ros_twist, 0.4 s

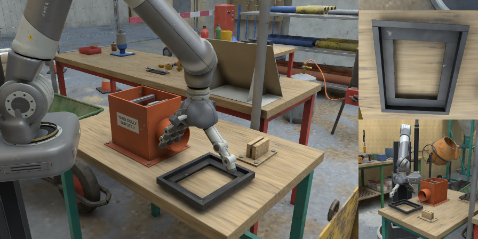R 499 -79 110, 0 0 -100, -54 84 0, 152, tips 0 -119 157, 30 116 161, 0 117 161, -30 116 161. Base. Camera 298 -865 545, 17 91 -37, 98 -19 -1

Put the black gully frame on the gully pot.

twist: {linear: {x: 0.067, y: 0.046, z: -0.118}, angular: {x: 0.00, y: 0.00, z: 0.00}}
gripper: {position: 0.152}
thumb: {thumb_x: 0.000, thumb_y: -0.003, thumb_z: 0.000}
index: {index_x: 0.000, index_y: 0.002, index_z: -0.001}
middle: {middle_x: 0.000, middle_y: -0.002, middle_z: 0.000}
ring: {ring_x: 0.000, ring_y: -0.004, ring_z: 0.002}
cmd_vel: {linear: {x: 0.000, y: 0.000}, angular: {z: 0.000}}
